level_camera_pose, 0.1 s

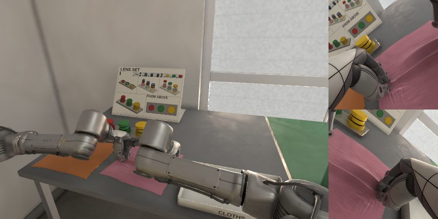R -1 463 538, 1 100 2, 37 -2 93, 0, tips 18 45 132, 25 59 134, 7 59 134, -11 46 60. L -170 464 605, 1 100 2, -36 2 -93, 0, tips 17 -41 132, 25 -56 134, 6 -57 134, -11 -45 62. Base. Camera 1338, -1 40 92, 100 2 0
R500616385501600502537498593000t500500500i500500500m500500500r500500500 L457616401501600502464502407000t500500500i500500500m500500500r500500500 B500500500

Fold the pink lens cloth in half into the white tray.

R500617385501600501537499593002t499497502i500499500m500501501r500499502 L457617401500600501464501407003t499503501i501499501m500499500r500501504
